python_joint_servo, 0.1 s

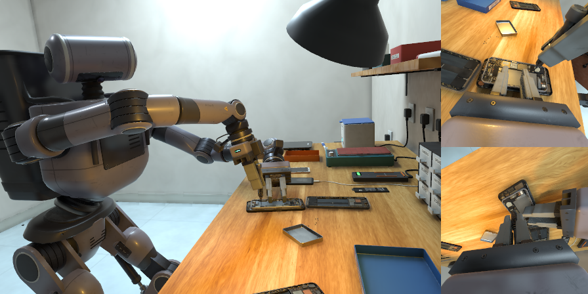R joints 101 2 -105 65 90 -76 72, 562 -15 75, 29 -5 -96, 16 99 0, 13. L joints 57 11 -40 52 -87 66 -67, 607 19 26, 15 -86 -49, -99 -17 0, 28. Torso joints 225. Camera 729 -835 339, -30 94 -18, 95 29 -9
right.servo_j([1.770, 0.036, -1.837, 1.132, 1.575, -1.332, 1.264])
right.gripper.move(0.013)
left.servo_j([0.997, 0.196, -0.706, 0.902, -1.521, 1.153, -1.168])
left.gripper.move(0.028)
torso.move(0.225)

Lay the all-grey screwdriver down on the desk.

right.servo_j([1.762, 0.032, -1.839, 1.123, 1.572, -1.328, 1.260])
right.gripper.move(0.003)
left.servo_j([0.997, 0.192, -0.712, 0.889, -1.528, 1.154, -1.171])
